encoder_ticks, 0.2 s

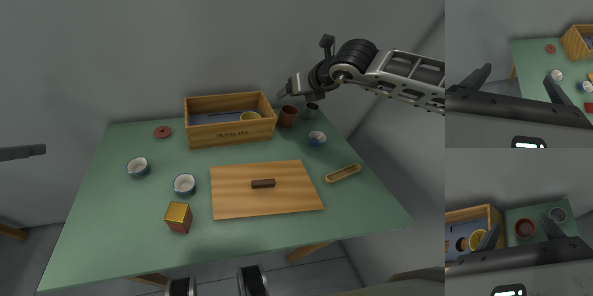R joints 76 65 -77 108 -127 60 48, 560 -299 122, 69 1 -73, 3 -100 1, 81. L joints 3 38 35 128 -114 94 -12, 411 365 160, 71 -28 -64, -37 -93 0, 110. Torso joints 326. Base. Head -9 49. Camera 117 -12 417, 65 -10 -75, -15 -99 0
2908,2782,1170,3276,599,2735,2598,81,2081,2479,2447,3502,756,3119,1910,110,326,0,0,2048,1951,2603

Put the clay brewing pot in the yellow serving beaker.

2878,2794,1166,3281,550,2703,2642,81,2081,2479,2447,3502,756,3119,1910,110,326,0,0,2048,1951,2603
